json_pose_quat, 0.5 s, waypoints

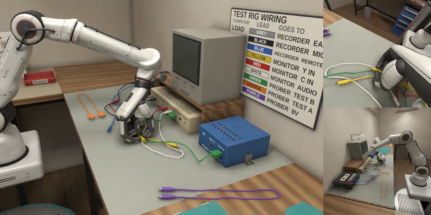R 533 -267 0, 21 -27 -94, -98 -6 -20, 0, tips 24 52 154, 26 78 155, 9 62 103, -14 57 92, -30 56 84. Base. Camera 223 -1093 519, 39 83 -40, 90 -43 0
{"arm": {"position": [0.533, -0.267, 0.000], "rotation": [0.023, 0.709, -0.684, 0.172], "gripper": 0.000, "thumb": [0.024, 0.052, 0.154], "index": [0.026, 0.078, 0.155], "middle": [0.009, 0.062, 0.103], "ring": [-0.014, 0.057, 0.092], "little": [-0.030, 0.056, 0.084]}, "base": [0.000, 0.000, 0.000]}

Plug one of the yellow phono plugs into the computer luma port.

{"arm": {"position": [0.533, -0.267, 0.017], "thumb": [0.025, 0.065, 0.149], "index": [0.028, 0.068, 0.151], "middle": [0.009, 0.062, 0.094], "ring": [-0.014, 0.058, 0.084], "little": [-0.030, 0.058, 0.076]}}
